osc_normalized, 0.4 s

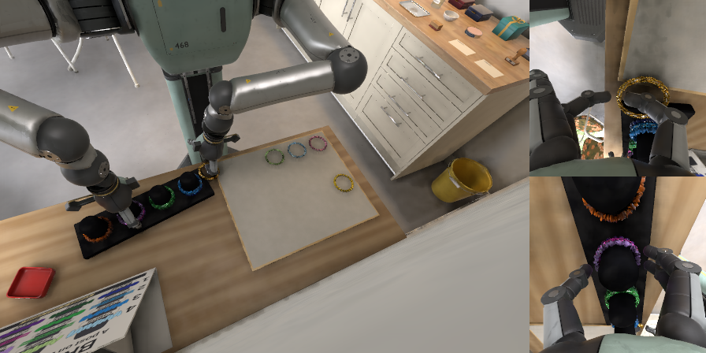R 420 -325 53, -2 -1 -100, -99 -15 2, 77, tips 0 -48 145, 23 45 147, 0 47 147, -23 86 141. L 321 -86 14, -9 -24 -97, 99 3 -11, 16, tips 0 17 129, 23 -98 133, 0 -16 130, -23 -97 134. Base. Camera 780 -141 713, -42 28 -86, 40 91 9

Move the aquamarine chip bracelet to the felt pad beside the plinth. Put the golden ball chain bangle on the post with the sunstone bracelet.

[-0.003, 0.002, 0.006, 0.000, 0.000, 0.000, -0.26, 0.000, 0.000, 0.000, 0.000, 0.000, 0.000, 0.000, 0.000, 0.000, 0.000, 0.053, -0.042, 0.000, 0.073, 0.118, 0.001, 0.003, -0.028, 0.74, 0.000, 0.000, 0.000, 0.000, -0.003, -0.006, 0.000, 0.000, 0.000, 0.000, -0.016, -0.015, 0.000, 0.000, 0.000]
